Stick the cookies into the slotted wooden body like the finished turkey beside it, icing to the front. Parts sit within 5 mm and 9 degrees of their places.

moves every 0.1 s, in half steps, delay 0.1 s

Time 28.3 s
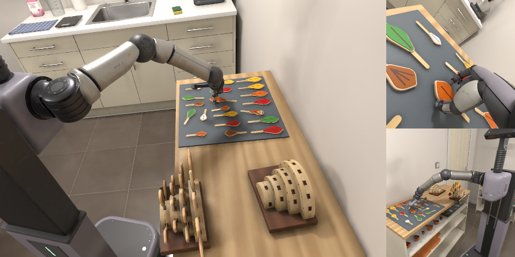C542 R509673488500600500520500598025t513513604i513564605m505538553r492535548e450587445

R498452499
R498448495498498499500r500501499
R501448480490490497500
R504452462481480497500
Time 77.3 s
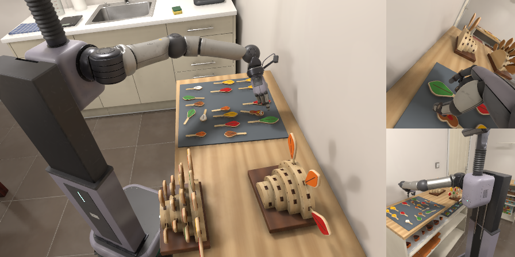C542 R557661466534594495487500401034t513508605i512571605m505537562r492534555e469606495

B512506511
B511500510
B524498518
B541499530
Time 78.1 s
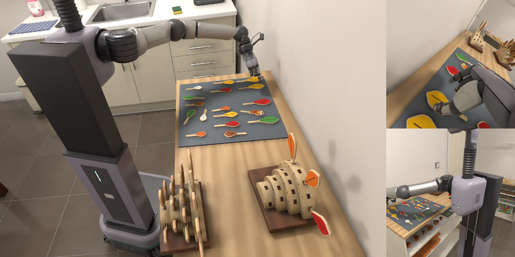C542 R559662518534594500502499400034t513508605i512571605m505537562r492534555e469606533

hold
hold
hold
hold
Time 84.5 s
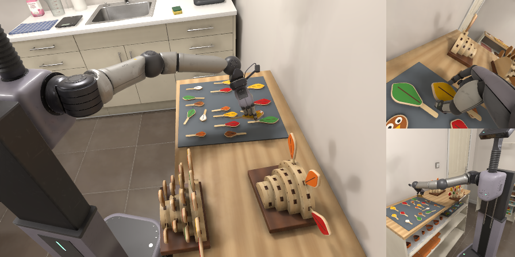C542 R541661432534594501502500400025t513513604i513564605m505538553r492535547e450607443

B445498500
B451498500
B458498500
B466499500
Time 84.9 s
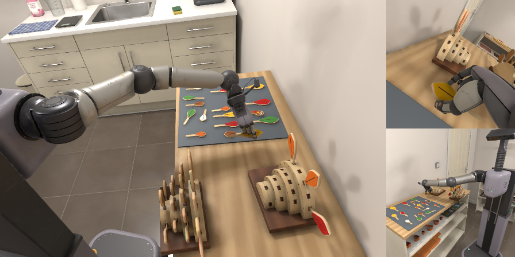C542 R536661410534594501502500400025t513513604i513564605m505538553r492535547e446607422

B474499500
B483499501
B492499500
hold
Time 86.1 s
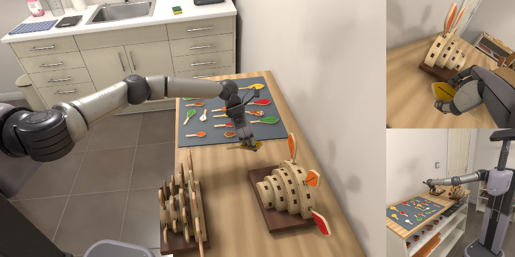C542 R535662400534594501502500400025t513513604i513564605m505538553r492535547e445604414

Re514450494
Re518454491
hold
Re512476495
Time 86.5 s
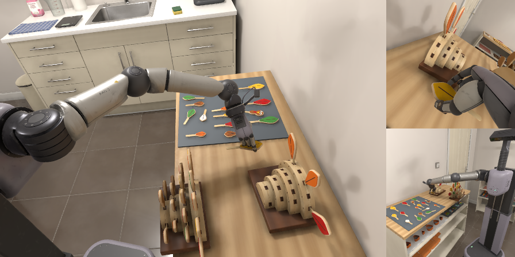C542 R535662400534594501502500400025t513513604i513564605m505538553r492535547e447597413

hold
hold
hold
hold
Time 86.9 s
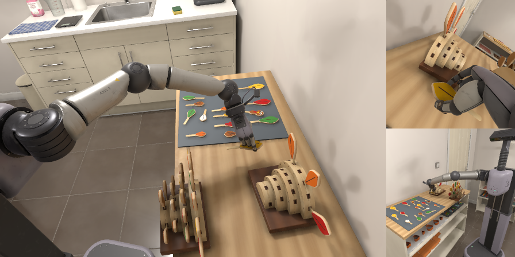C542 R535661400534594501502500400025t513513604i513564605m505538553r492535547e448595413

R484486496
R469474491502502496500e462484526
R457460478508506484500e436480542
R455452464515512470500e420488547
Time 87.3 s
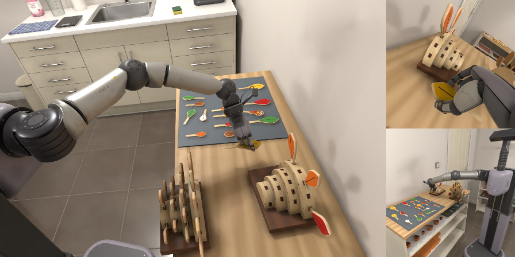C542 R531659399536593501501501400025t513513604i513564605m505538553r492535547e443593416

R465450449522516455500e419488542
R478454433529520447500e438488529
R495458417531522444500e461482516
R505460402530524441500e487470503
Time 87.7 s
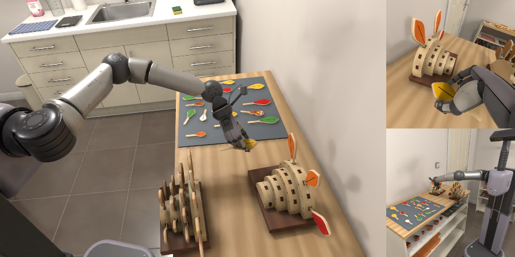C542 R528651390560580510494517402025t513513604i513564605m505538553r492535547e432590422

R515462391530524441500e514458489
R523462384531524439500
R532464375531524439500
R535464368531524439500
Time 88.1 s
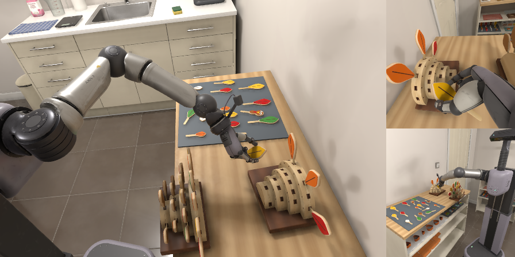C542 R533645373584554512490536407025t513513604i513564605m505538553r492535547e437581418

R539468365530526441500e626366346
R540476368530526441500e622394324
R543482374530524441500e606448334
R548484383531522439500e588488352
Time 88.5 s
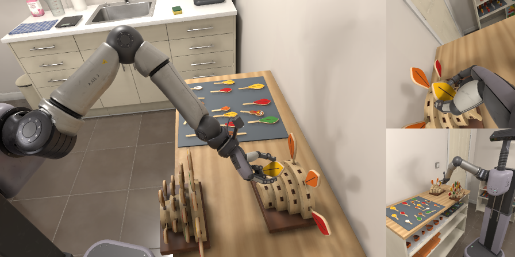C542 R540639351597522505492554416025t513513604i513564605m505538553r492535547e456563393

R548488390531522437500e573520382
R550492395531522439500e563544406
R555500409528520445500
R559506422523516454500
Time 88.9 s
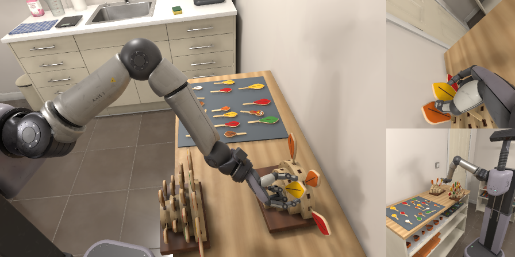C542 R549637333599489494503569427025t513513604i513564605m505538553r492535547e467567376

R560512447515512470500
R557516471509506482500
R547516490
R535514502
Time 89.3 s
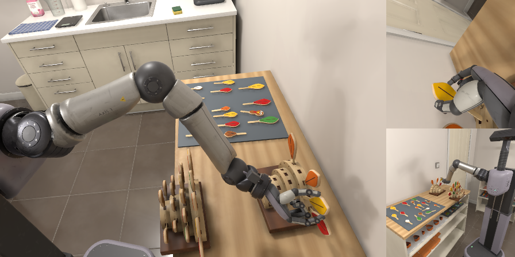C542 R559639326596476488509573432025t513513604i513564605m505538553r492535547e472576369

R521508504500500500500
hold
hold
hold
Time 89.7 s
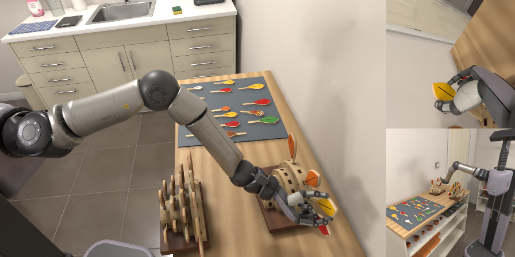C542 R561641327596476487509573432025t513513604i513564605m505538553r492535547e473579368

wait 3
R498498504
R497498505
hold
R496498503
hold
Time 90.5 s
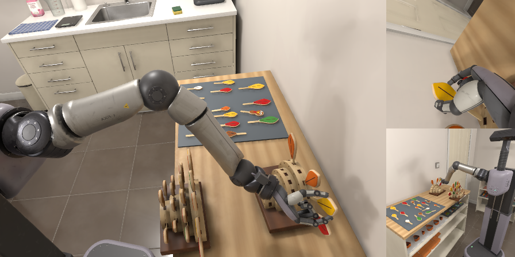C542 R561641327596476488509573432025t513513604i513564605m505538553r492535547e473579368

hold
R496502503
R496506507
R496508509
R497508510
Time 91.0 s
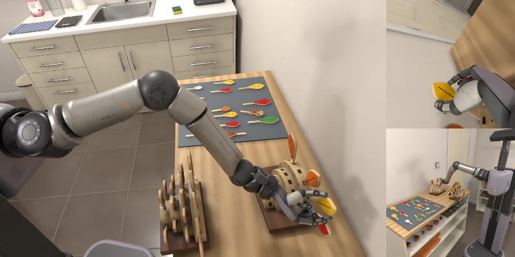C542 R561642328596476488509573432025t513513604i513564605m505538553r492535547e473579368

R496504507
hold
hold
hold
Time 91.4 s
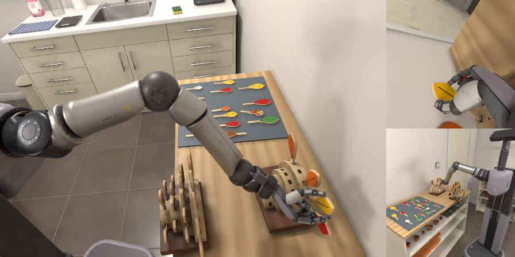C542 R561643329596476487509573432025t513513604i513564605m505538553r492535547e473580368

R497506510501500498500
R495514518e503508490
R495522524
R495522524
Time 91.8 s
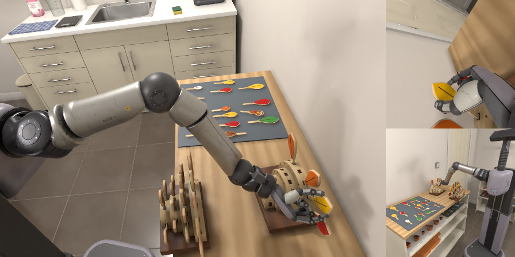C542 R561644331596476487510573432025t513513604i513564605m505538553r492535547e473581367

R495518518
R497510514t501509499i500491499r500501499
Rt500503500i500497500r500501500
Rt500499500i500501500r500499500
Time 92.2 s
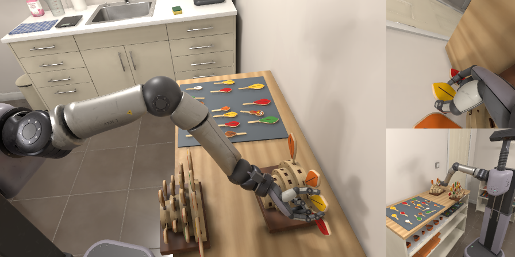C542 R561647333596476487510573432026t513513604i512565605m505538553r492536547e474582367

R497500501t500498500i501502500r500499501
Rt500498500
hold
Rt500498500i500502500
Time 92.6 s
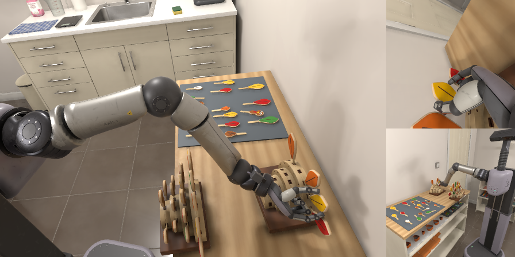C542 R561647333596476487510573432029t513511604i513567605m505538553r492535548e474583367

hold
hold
Rm500499503r500499502
Ri500501500m500499506r500499505
R497494496m500498506
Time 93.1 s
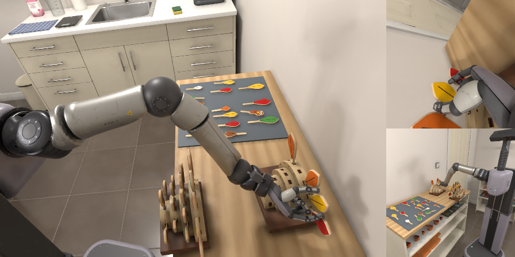C542 R560647333596476487510573432031t513509604i513569605m505537555r492534550e474583367

R495492493m500500505r500500505
R487488489m500500504
R477486488
R462484495m500500502r500500501
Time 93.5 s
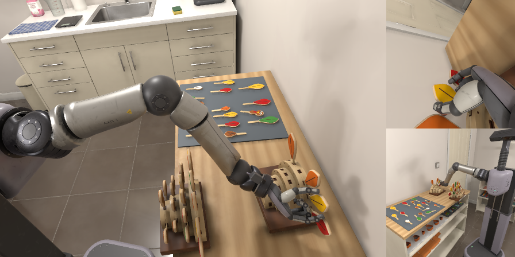C542 R559646332596476487510573432031t513509604i513569605m505536561r492534554e473581367

R446484509502502501500
R436486537510506503500
R433486567521512506500t500498500i500502500r500500501e475442532
R443488588538520510500e470432525
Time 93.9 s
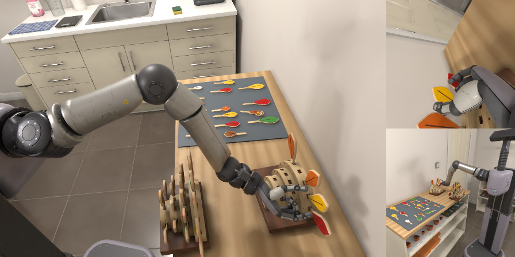C542 R550644336596478484507576436031t513509604i513569605m505536562r492534555e471574373

R453488597551526514500e469430513
R463490600559528516500e470436503
R469492603561528517500e475444492
R473494607561530517500e482458482
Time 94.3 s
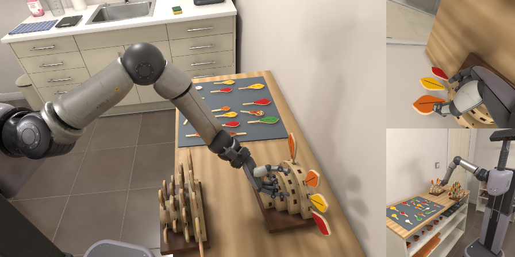C542 R543644351594493466492592461034t513507604i513571605m505536562r492534556e466563374

R477494614561530517500e490468470
R478496619563530518500e498484463
R479496622563530518500e506496461
R481496623563530518500e512510463
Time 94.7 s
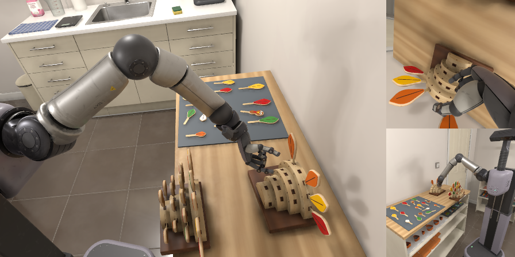C542 R540644369586516452479598496034t513507604i513571605m505536562r492534556e465559369

R483498623563530518500e517520471
R485500624563530518500e522532478
R486502625563530518500
R489504624561530517500
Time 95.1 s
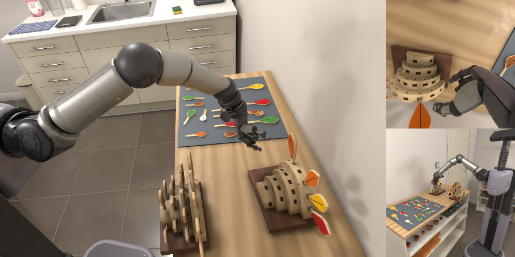C542 R537645389575542448472590533034t513507604i513571605m505536562r492534556e467563365

R490506623561530517500
R490508618561530517500
R492510614563530518500
R494512609563530518500
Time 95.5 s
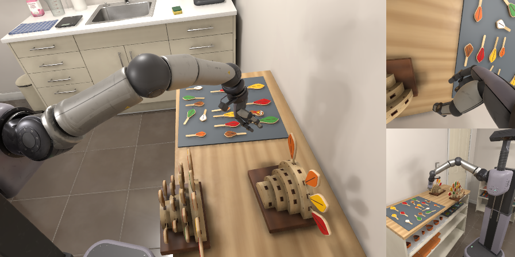C542 R535647409561565455473570566034t513507604i513571605m505536562r492534556e470570367

R494514605563530518500
R496516597563530518500
R497520590563528516500
R497522581563530516500
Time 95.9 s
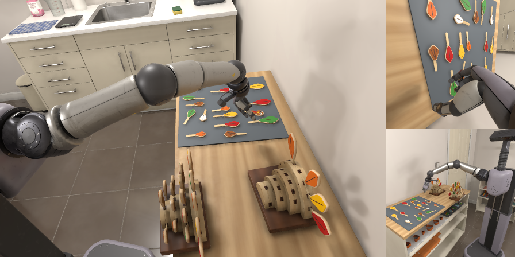C542 R534651426547584472480541589034t513507604i513571605m505536562r492534556e472577369

R496526574562528515500
R496530565555528514500
R499536555547524513500
R499540542534516508500
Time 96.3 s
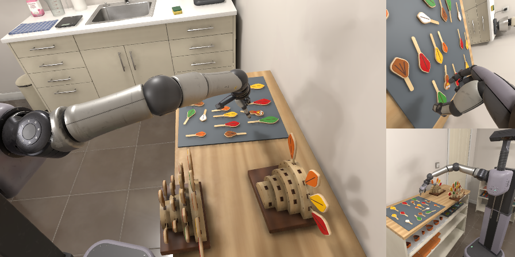C542 R534656438537593494493510599034t513507604i513571605m505536562r492534556e474585369

R499542529521510506500
R497530514
R496516507
hold
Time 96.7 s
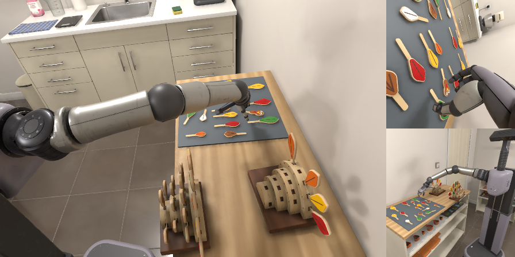C542 R534661442534594501497500600034t513507604i513571605m505536562r492534556e474590370

hold
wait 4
R496496498
hold
hold
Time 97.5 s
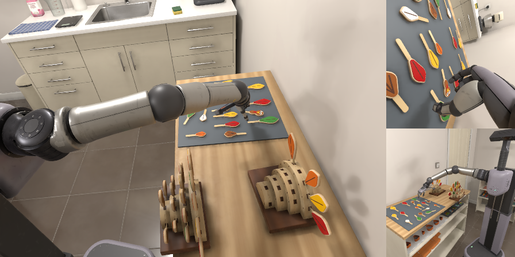C542 R534661442534594501497500600034t513507604i513571605m505536562r492534556e474590371

hold
B501500500
B508497500
B520491500
B534485500
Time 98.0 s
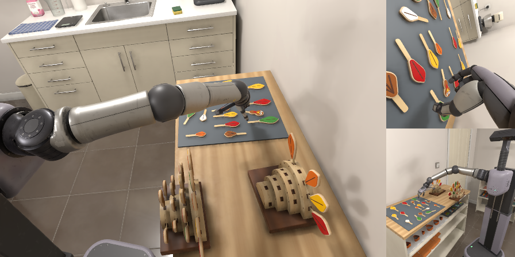C542 R535661443534594501497500600034t513507604i513571605m505536562r492534556e476590373

B545480501
B553478501
B555477501
B552478500
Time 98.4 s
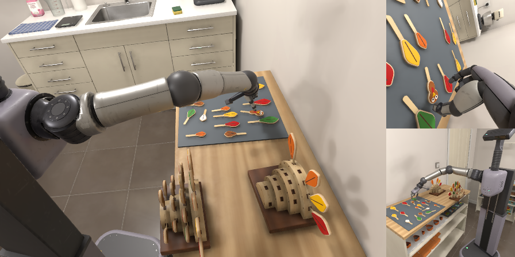C542 R548662461534594501497500600034t513507604i513571605m505536562r492534556e490590392

R495496497501500498500 B545480500
B535485500
B522491500
R494492495
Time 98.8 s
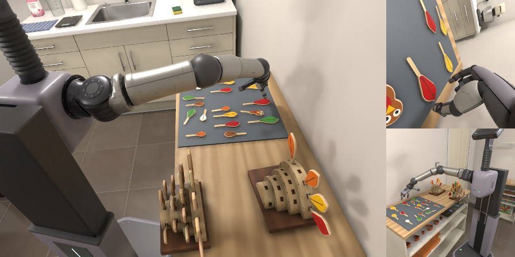C542 R560662477534594501497500600034t513507604i513571605m505536562r492534556e500589405

hold
hold
hold
hold
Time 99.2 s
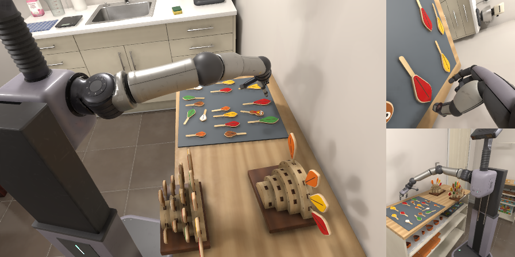C542 R559661477534594501497500600034t513507604i513571605m505536562r492534556e500590405

hold
hold
hold
hold
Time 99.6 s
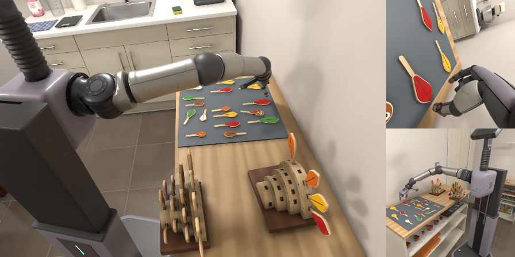C542 R560661478534594501497500600034t513507604i513571605m505536562r492534556e500590405

hold
R498532495
R498562490500502500500
R499574488
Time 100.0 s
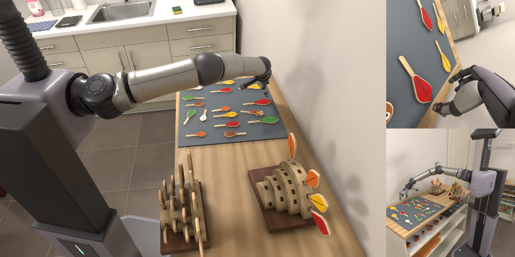C542 R560664477534594501497500600034t513507604i513571605m505536562r492534556e500592406

R499560493
R500540496
R496524498
R496512498
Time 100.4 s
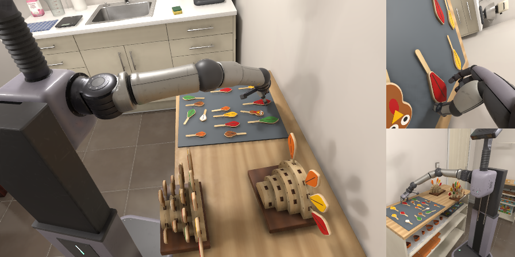C542 R560673476534594501498500600034t513507604i513571605m505536562r492534556e500597408

hold
hold
hold
Rt500505500i500495500
Rt500506500
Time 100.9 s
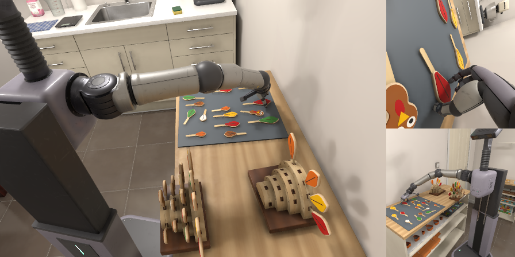C542 R560675476534594501498500600034t513507604i513571605m505536562r492534556e499598408

R498498499i500495500
Rt500505500i500495500
Ri500495500
Rt500502500i500498500
Rt500507499i500494499m500500499r500500498
